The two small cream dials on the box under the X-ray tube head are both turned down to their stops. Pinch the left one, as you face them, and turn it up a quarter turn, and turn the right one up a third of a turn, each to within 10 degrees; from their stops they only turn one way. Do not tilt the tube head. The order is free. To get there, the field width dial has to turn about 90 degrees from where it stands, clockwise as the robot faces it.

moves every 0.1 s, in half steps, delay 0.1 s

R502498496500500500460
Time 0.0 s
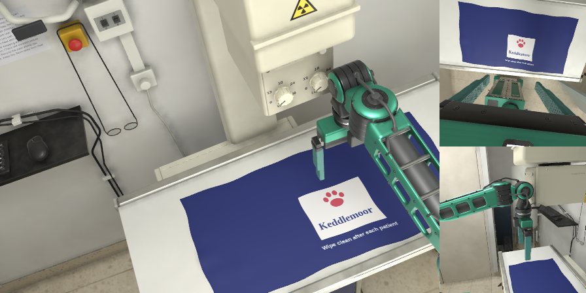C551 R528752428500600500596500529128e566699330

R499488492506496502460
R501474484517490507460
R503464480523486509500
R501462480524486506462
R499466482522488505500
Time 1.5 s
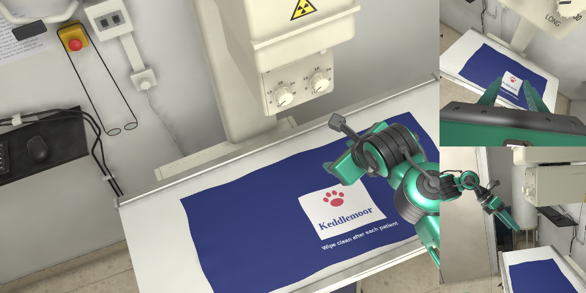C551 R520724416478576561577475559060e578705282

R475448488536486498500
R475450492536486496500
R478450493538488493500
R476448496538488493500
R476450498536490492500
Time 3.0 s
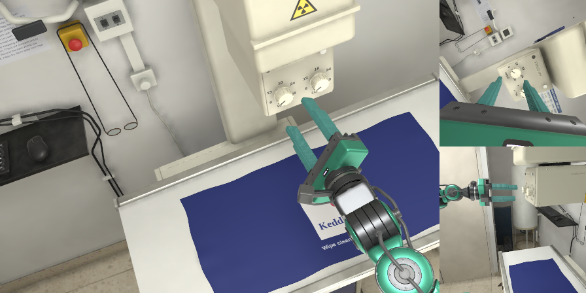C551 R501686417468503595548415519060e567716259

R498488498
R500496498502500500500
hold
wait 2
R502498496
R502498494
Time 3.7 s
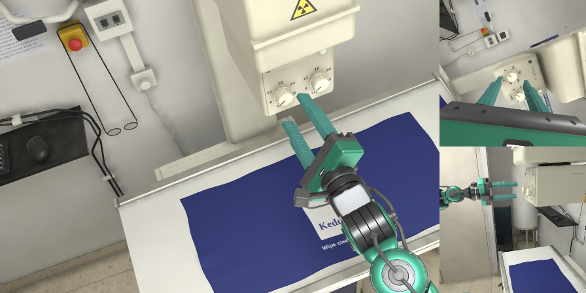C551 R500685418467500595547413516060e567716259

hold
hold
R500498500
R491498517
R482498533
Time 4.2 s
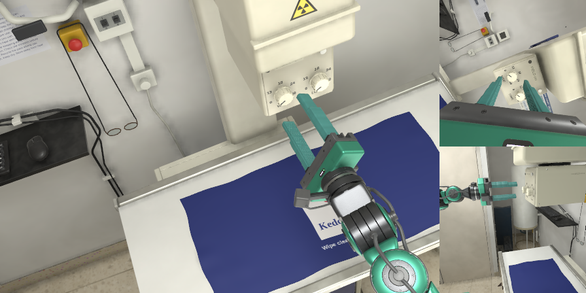C551 R500684419467500595547413516060e566715260

R481500541
R484498537
R488498529
R493498518
R498498506
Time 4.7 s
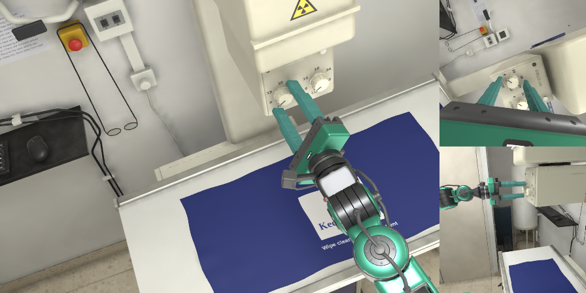C551 R496685428468500595547413516060e564711269

R500498500
hold
hold
R500496496500500500460
R500498496500500500460
R502498496500500500460
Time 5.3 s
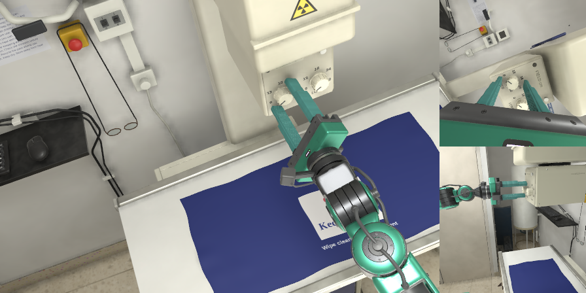C551 R496685429467500595547413516060e564710269

hold
hold
R502496498502500500465
R502496498500500504500
R502496498492500527500
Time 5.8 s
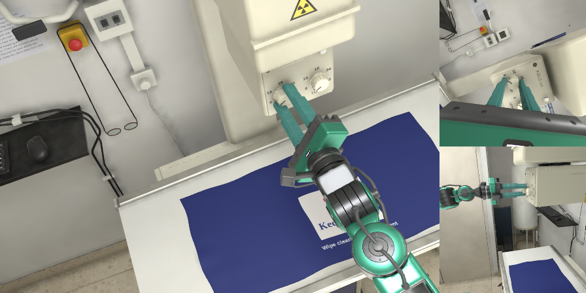C551 R496685429467500594548414517036e564710269

R502496498483500551500
R502496498475500574500
R502496498470500588500
R502496498468500596500e515480543
R502496498468500596500
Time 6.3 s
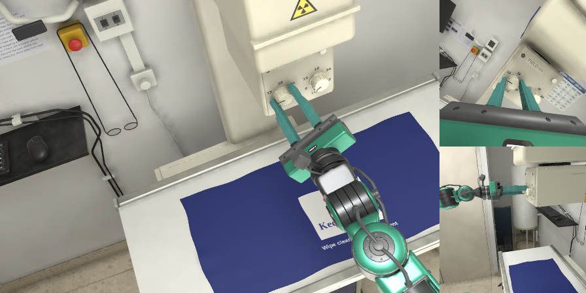C551 R496685429467500594590469531036e570709272

R502496498466500594500
R502496498468500592500
R502496498473500580500
R502496498480500557500
R502496498488500535500
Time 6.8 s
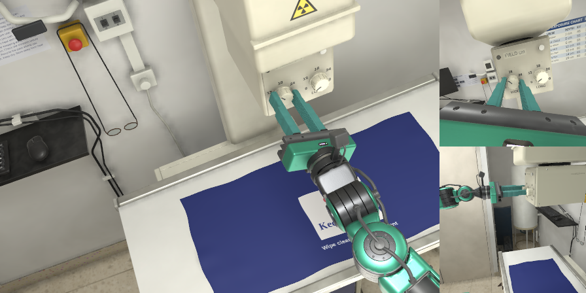C551 R496685429467501594584545529036e576707276

hold
hold
hold
R502496498502502500524
hold
hold
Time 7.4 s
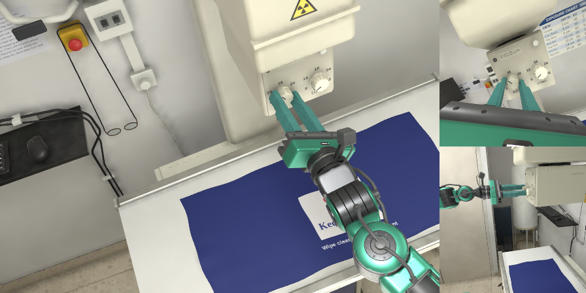C551 R496685429467500594582550528036e576707276

hold
hold
hold
R505498488
R512498471
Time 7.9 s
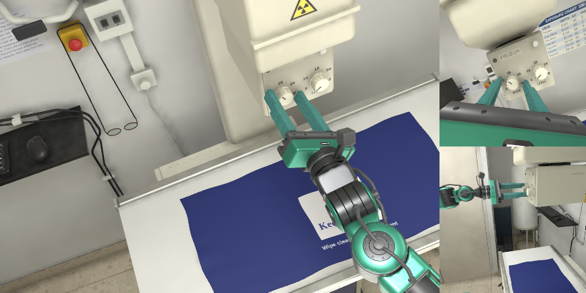C551 R496685428468500595582550528060e576707275

R526498464
R540498473
R558498492
R569498505
R570500521
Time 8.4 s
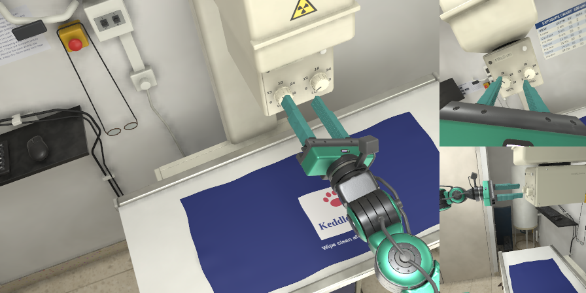C551 R508684424468500595582550528060e581711268

R554500530
R530498532
R510496531
R498498530500500500500
R493498522
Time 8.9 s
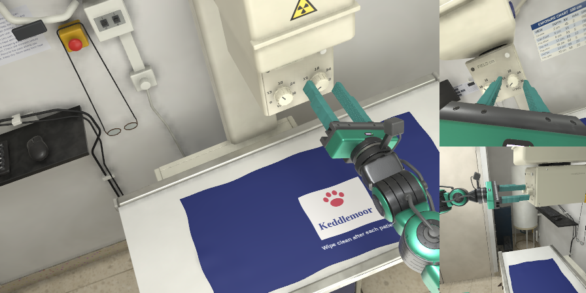C551 R515685433468500595582550528060e582709272

R495498512
R498498504
R502496498
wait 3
R500498496500500500460
R502498496500500500460
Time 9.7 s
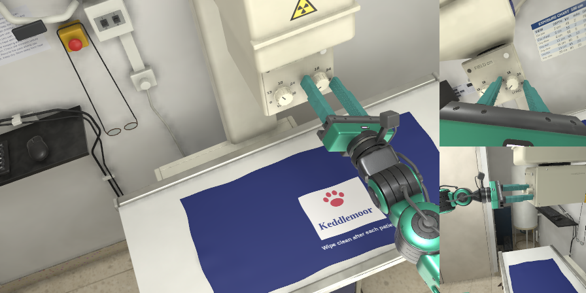C551 R514685435468500595582550528060e581708274

R502498496500500500460
hold
R502498498500500500465
hold
R502498498498500504500
R500498498490500527500
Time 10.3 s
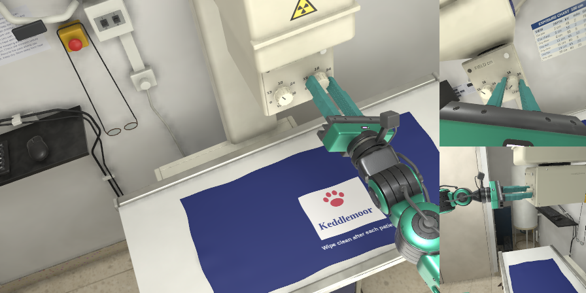C551 R514685435467500595581551528036e581708274

R500498498482500555500
R500498498471500580500
R500498498466500594500
R500498498465500601500
R500498498465500603500
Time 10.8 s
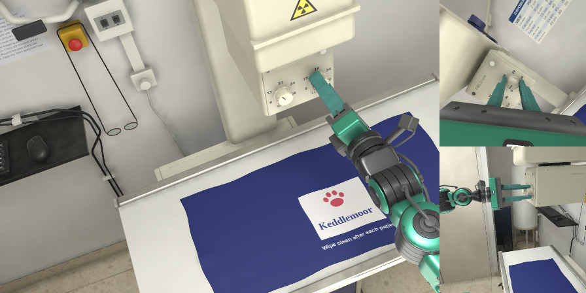C551 R514685435467501595525597508036e587708277

R500498498465500603500
R500496498465500603500
R500496498465500605500e503486538
R500496498467500600500
R500496498472500586500
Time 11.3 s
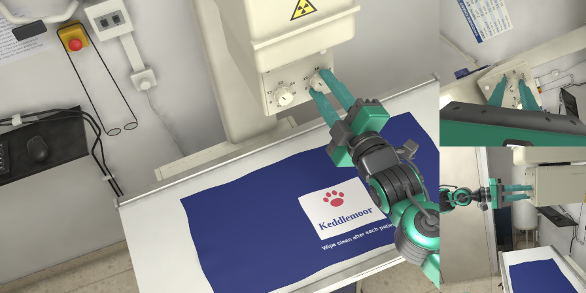C551 R514685435467501594437575478036e592707281

R500496498478500564500
R500496498488500537500
hold
hold
hold
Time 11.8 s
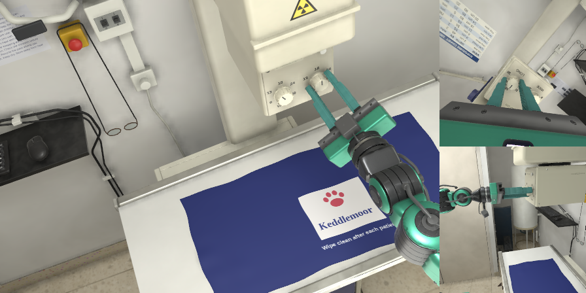C551 R514685435467501594418550471036e594707282

R500496498502500500524
hold
hold
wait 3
R505498484
R514498463
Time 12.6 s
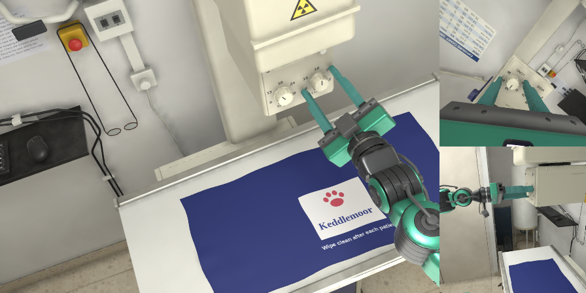C551 R514685435467500594418550471060e595707282

R522496436
R528496414
R532496408
R530498416
R520500441
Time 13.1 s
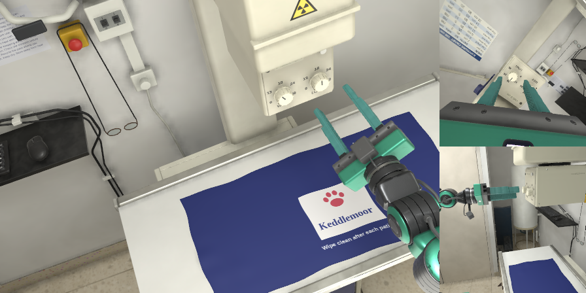C551 R521685417467499594418550472060e604716267

R510498471
hold
hold
hold
hold
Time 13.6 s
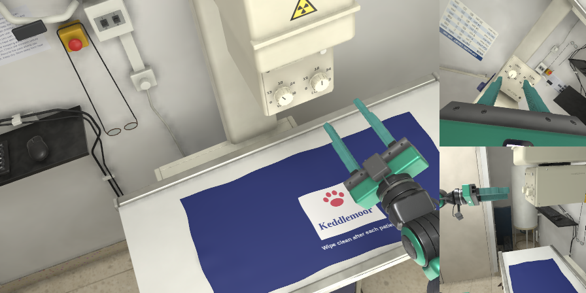C551 R522685411467500594418550471060e605718265

hold
hold
hold
hold
hold
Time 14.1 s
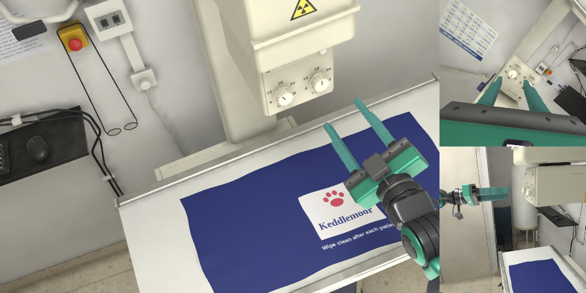C551 R522685411467500594418550471060e605718265

hold
hold
hold
hold
hold
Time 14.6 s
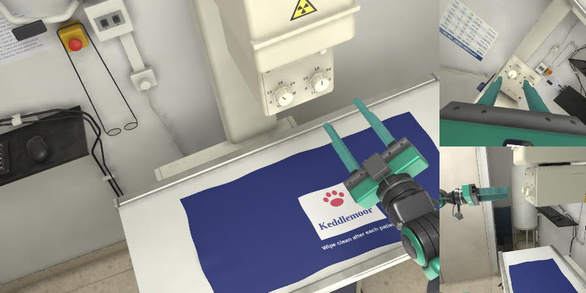C551 R522685411467500594418550471060e605718265

done
